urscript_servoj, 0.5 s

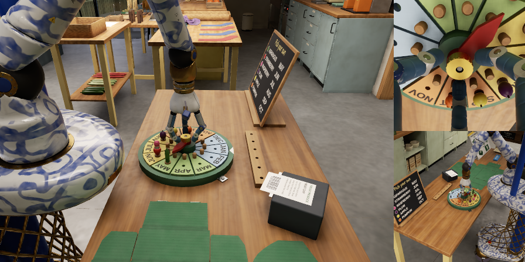R joints -30 36 25 121 -31 28 -95, 308 302 77, 1 1 -100, -99 13 -1, 39, tips 0 -28 147, 24 14 146, -24 14 147. Torso joints 583. Base. Camera 565 -410 527, -26 83 -50, 96 29 0
servoj([-0.5172, 0.6293, 0.4312, 2.1124, -0.5419, 0.4958, -1.6517])
rq_move(185)
set_thumb([0.000, -0.028, 0.147])
set_index([0.024, 0.014, 0.146])
set_middle([-0.024, 0.014, 0.147])
set_torso([0.583])
set_base([0.000, 0.000, 0.0000])

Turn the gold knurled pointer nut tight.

servoj([-0.3272, 0.6997, 0.6622, 2.1144, -0.7957, 0.5806, -2.4849])
rq_move(210)
set_thumb([0.000, -0.019, 0.147])
set_index([0.017, 0.010, 0.147])
set_middle([-0.017, 0.010, 0.147])
